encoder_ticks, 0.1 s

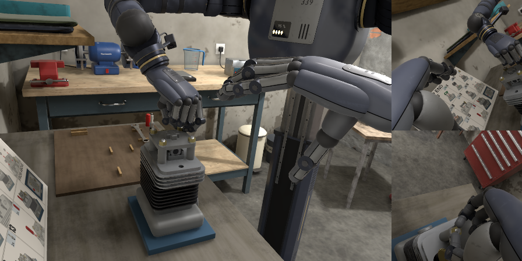R joints 86 36 -101 97 116 -53 -55, 468 -51 1055, -1 0 -100, -22 97 0, 2, tips 19 34 106, 18 58 108, 6 45 63, -10 43 56, -22 42 51. L joints 52 36 -27 64 120 -87 -74, 593 196 1166, 3 -65 -76, -3 76 -65, 96, tips 15 12 123, 21 -106 124, 4 -107 125, -13 -107 121, -28 -103 103. Torso joints 837. Base. Camera 895 335 1286, -72 -58 -36, -65 76 7
3031,2463,904,3154,3365,1448,1428,2,19,34,106,18,58,108,6,45,63,-10,43,56,-22,42,51,2634,2453,1744,2774,3416,1061,1206,96,15,12,123,21,-106,124,4,-107,125,-13,-107,121,-28,-103,103,837,0,0,2048

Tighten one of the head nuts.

3040,2478,886,3179,3327,1500,1510,0,19,47,99,21,44,99,6,45,63,-10,43,56,-21,41,51,2635,2451,1743,2767,3415,1060,1202,96,16,12,123,21,-106,124,4,-106,125,-13,-107,122,-28,-105,103,839,0,0,2048
